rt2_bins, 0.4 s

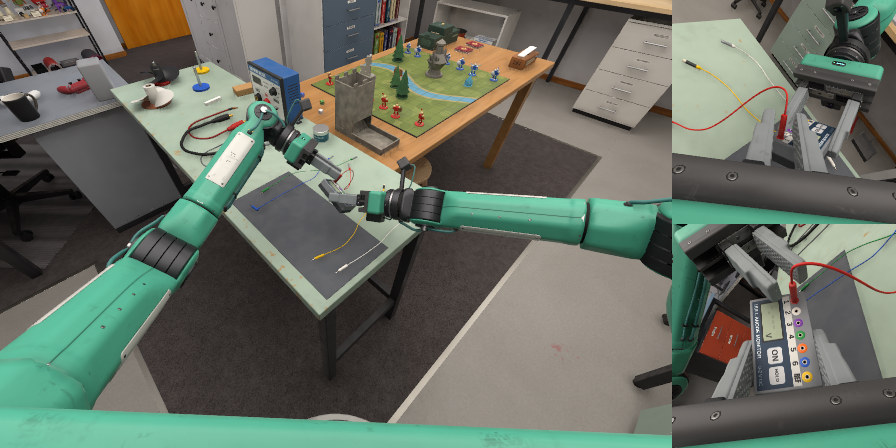R 643 10 106, 37 89 -24, 66 -44 -61, 55. L 697 25 139, -26 -84 -48, -93 7 36, 18. Camera 135 2 591, 66 2 -75, 4 -100 0

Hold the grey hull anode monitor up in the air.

0 129 132 125 117 129 114 151 141 164 160 128 128 128 213
